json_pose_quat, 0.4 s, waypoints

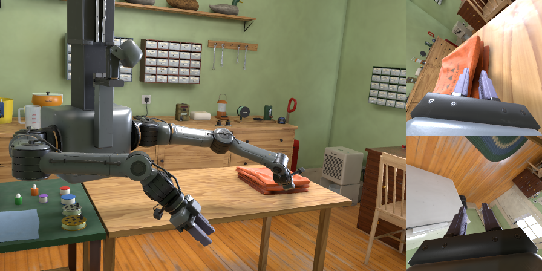R 671 14 178, 43 57 -70, -55 78 30, 37. L 325 957 69, -29 87 -40, 56 -19 -81, 26. Base. Camera 1425 -764 692, -70 68 -20, 69 72 7
{"right": {"position": [0.671, 0.014, 0.178], "rotation": [0.300, -0.225, 0.895, 0.241], "gripper": 0.037}, "left": {"position": [0.325, 0.957, 0.069], "rotation": [0.546, -0.769, -0.331, -0.044], "gripper": 0.026}, "base": [0.000, 0.000, 0.000]}

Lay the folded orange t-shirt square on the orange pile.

{"left": {"position": [0.380, 0.829, 0.106], "rotation": [0.505, -0.776, -0.368, -0.087]}}
